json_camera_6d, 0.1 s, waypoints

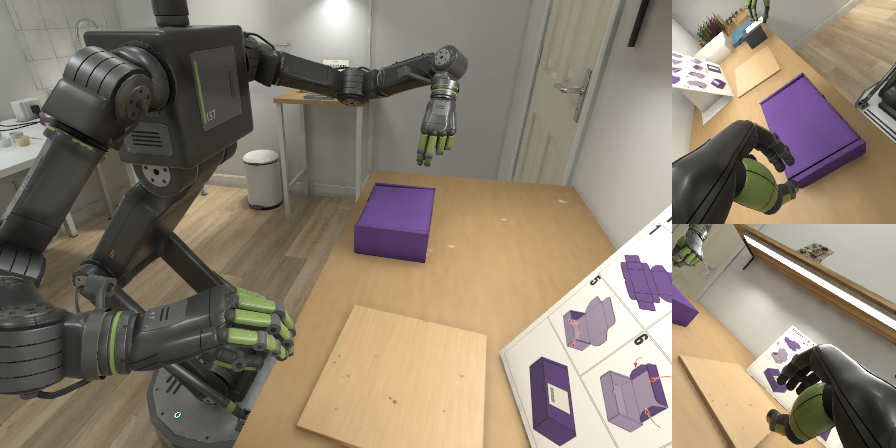R -79 142 445, 68 56 47, 69 -71 -14, 33, tips 15 24 124, 21 71 125, 4 72 125, -12 72 121, -27 74 109. L 215 -160 939, -4 81 59, 27 -56 79, 16, tips 15 -31 124, 24 -62 125, 6 -62 125, -10 -40 66, -21 -39 59. Base. Camera 1241, -1 -88 -48
{"right": {"position": [-0.079, 0.142, 0.445], "rotation": [-0.258, -0.423, 0.869, 0.689, -0.711, -0.141], "gripper": 0.033, "thumb": [0.015, 0.024, 0.124], "index": [0.021, 0.071, 0.125], "middle": [0.004, 0.072, 0.125], "ring": [-0.012, 0.072, 0.121], "little": [-0.027, 0.074, 0.109]}, "left": {"position": [0.215, -0.160, 0.939], "rotation": [-0.963, -0.186, 0.197, 0.268, -0.558, 0.785], "gripper": 0.016, "thumb": [0.015, -0.031, 0.124], "index": [0.024, -0.062, 0.125], "middle": [0.006, -0.062, 0.125], "ring": [-0.010, -0.040, 0.066], "little": [-0.021, -0.039, 0.059]}, "base": [0.000, 0.000, 0.000]}

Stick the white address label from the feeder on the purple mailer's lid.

{"right": {"position": [-0.155, 0.179, 0.404], "rotation": [-0.041, -0.456, 0.889, 0.599, -0.723, -0.343], "gripper": 0.032, "thumb": [0.015, 0.025, 0.124], "index": [0.021, 0.071, 0.125], "middle": [0.004, 0.073, 0.125], "ring": [-0.012, 0.071, 0.121], "little": [-0.027, 0.073, 0.109]}, "left": {"position": [0.216, -0.160, 0.939], "rotation": [-0.963, -0.184, 0.198, 0.267, -0.547, 0.794], "gripper": 0.017, "thumb": [0.015, -0.031, 0.125], "index": [0.024, -0.063, 0.125], "middle": [0.006, -0.062, 0.125], "ring": [-0.010, -0.040, 0.066], "little": [-0.022, -0.039, 0.060]}, "base": [-0.001, 0.001, 0.000]}
